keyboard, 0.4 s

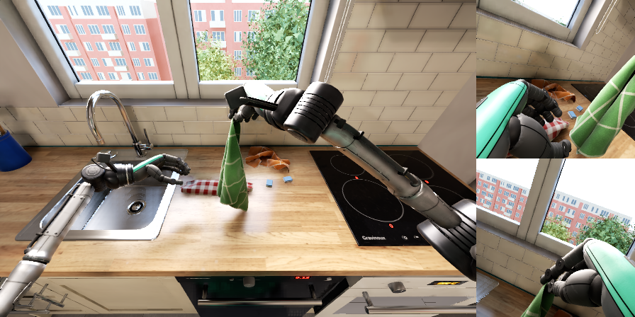R -2 199 402, -42 78 46, -7 -54 84, 0, tips 17 46 125, 28 51 126, 4 46 125, -13 47 122, -27 49 110. L -174 396 402, 89 42 -17, -26 17 -95, 33, tips 15 -23 125, 21 -71 125, 4 -71 125, -12 -71 122, -27 -73 109. Base. Head 0 39. Camera 734, 0 63 77, 100 0 0

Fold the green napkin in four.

-
